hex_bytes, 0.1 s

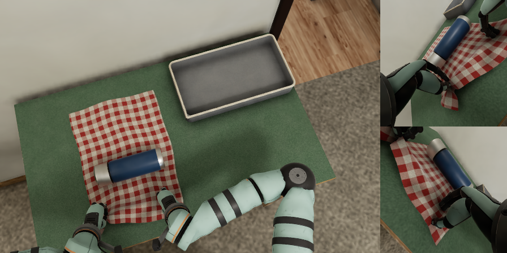R -75 1028 126, 0 100 0, -44 0 90, 30, tips 12 13 105, 18 57 105, 4 54 105. L -246 993 86, 0 100 1, 11 1 -99, 0, tips 15 -37 103, 18 -49 104, 3 -37 104. Camera 1041, -1 94 33, 100 1 0

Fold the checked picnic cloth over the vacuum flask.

8007F98037ED800801D648068587EC7FF7C47ED8017E27ED800800800800800800FFF800800800800800800800800800
